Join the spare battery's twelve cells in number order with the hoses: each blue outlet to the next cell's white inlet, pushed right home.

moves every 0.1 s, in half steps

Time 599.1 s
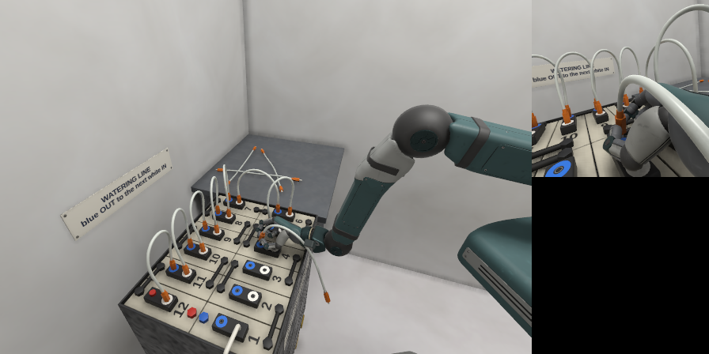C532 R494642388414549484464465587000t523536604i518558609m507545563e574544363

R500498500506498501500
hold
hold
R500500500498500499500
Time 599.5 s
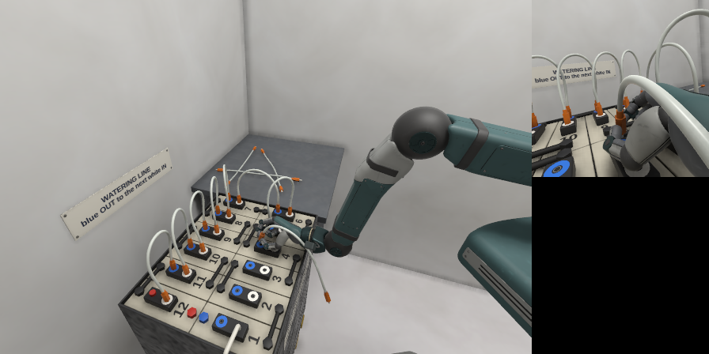C532 R494641388414549485464462585000t523536604i518558609m507545563e574544363

R501500498497500496500
R501500498493500492500
R501500498492500486500
R501498498491500484500t501510495i502491495
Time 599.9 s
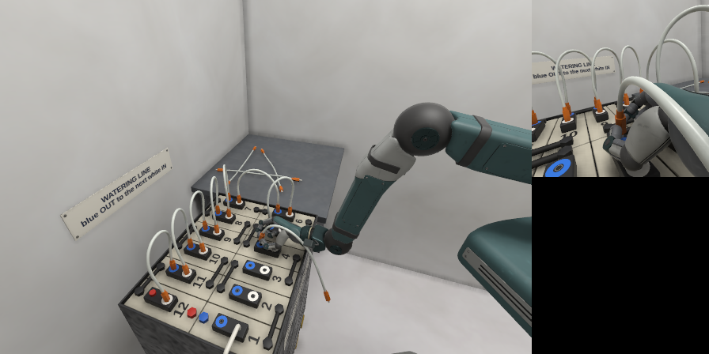C532 R494642388417553483462468587000t523536604i518558609m507545563e574542363

R501498498489500483500
R504498497488502484500
R503498499491500488500
R501498498496500491500
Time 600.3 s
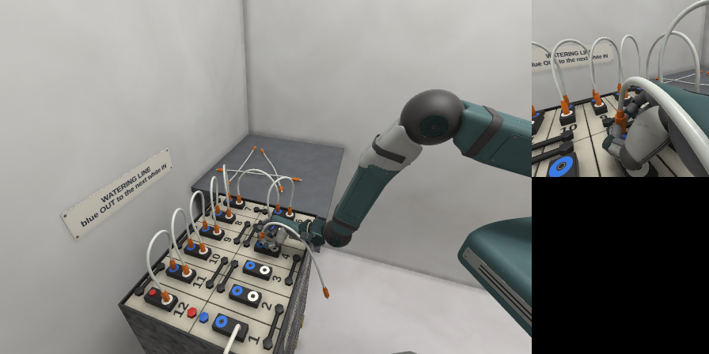C532 R495642387422560480460478589000t524536604i519559609m507545563e575536362

R500500500497500494500
R500500500
hold
hold
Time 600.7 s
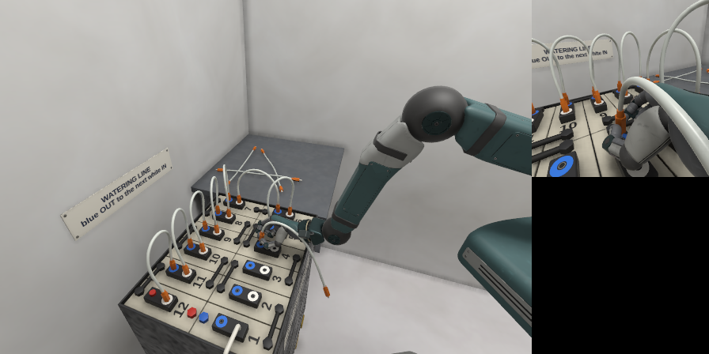C532 R495642387424562479459480589000t524536604i519559609m507545563e576535362

R502500501
R504502502
R504506502
R502506501
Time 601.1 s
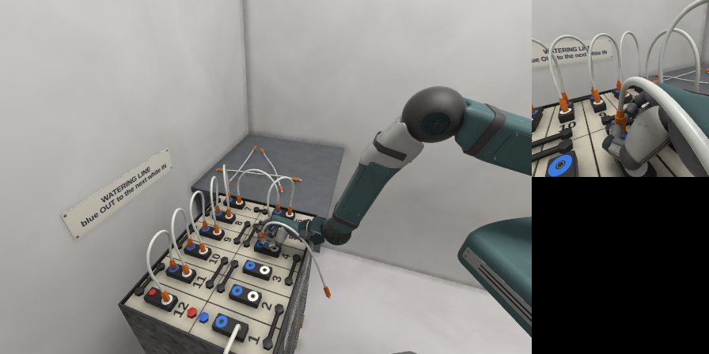C532 R495642387424562479460480589000t524536604i519559609m507545563e576535362

R500506500
R500508500
R500508500
R500508500
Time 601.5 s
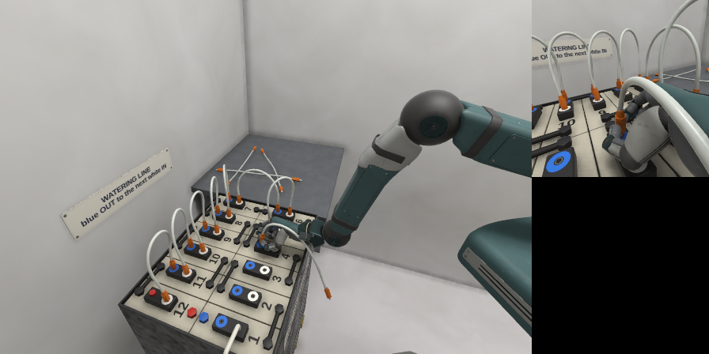C532 R495644387424562479460480589000t524537604i519559609m507545563e575537362

hold
Rt500511494i502489494
R500502500t500513492i503486492
Rt500516490i503484490
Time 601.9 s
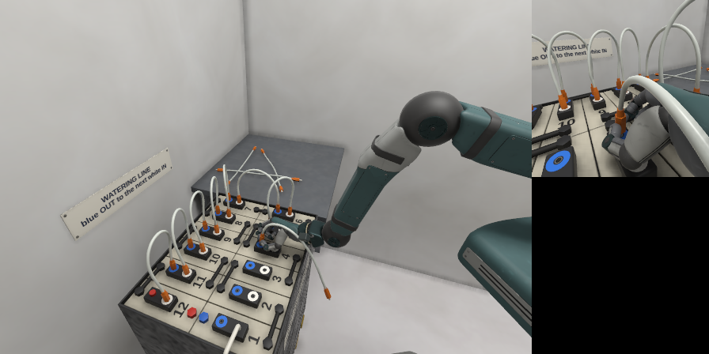C532 R495644387424562479460480589000t525537603i518559609m507545563e575537362

Rt500519488i505481488
R499502497t500521486i505479485
R497504496i506477485
R499506497
